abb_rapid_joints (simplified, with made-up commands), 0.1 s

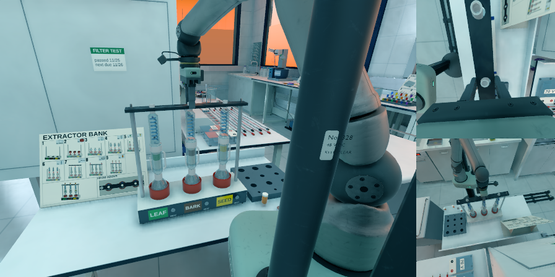R joints -65 21 -32 90 12 72 -77, 431 332 420, 0 0 -100, 95 30 0, 40. Torso joints 568. Base. Camera -281 272 569, 93 0 -36, 0 -100 1
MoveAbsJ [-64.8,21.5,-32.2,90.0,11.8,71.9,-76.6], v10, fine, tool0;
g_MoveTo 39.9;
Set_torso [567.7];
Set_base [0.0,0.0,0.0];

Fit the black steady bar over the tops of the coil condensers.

MoveAbsJ [-64.8,21.5,-32.1,90.5,11.9,71.4,-76.6], v30, fine, tool0;
g_MoveTo 29.6;
Set_base [0.0,0.1,0.0];
